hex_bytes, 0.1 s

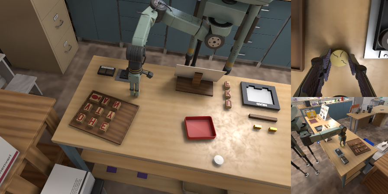R -33 846 681, -1 100 0, 19 0 98, 39. Base. Camera 873, 2 80 60, 100 -2 0

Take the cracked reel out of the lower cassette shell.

80080080080080080091A800800800
